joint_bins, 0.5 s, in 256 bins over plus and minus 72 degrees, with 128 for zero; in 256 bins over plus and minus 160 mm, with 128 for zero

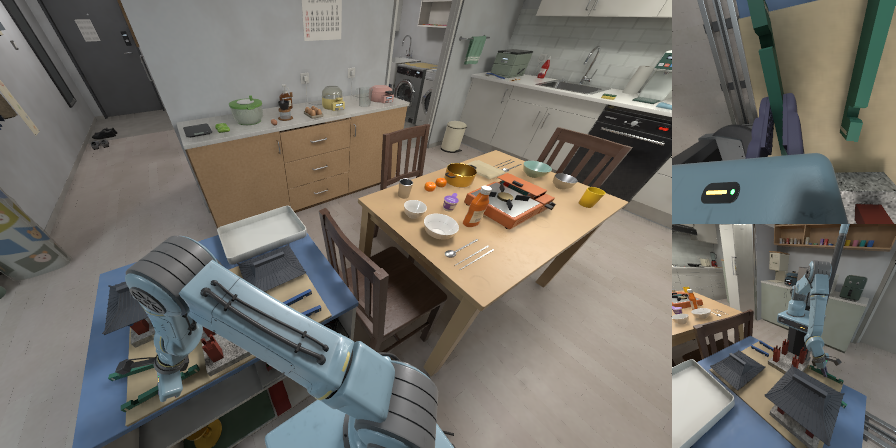R joints -38 59 1 101 85 29 31, 454 426 42, -2 53 -85, 100 5 0, 11. Torso joints 542. Base. Camera 13 142 809, 66 -39 -65, -51 -86 0

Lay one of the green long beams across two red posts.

130 104 125 153 127 131 128 1 129 128 128 128
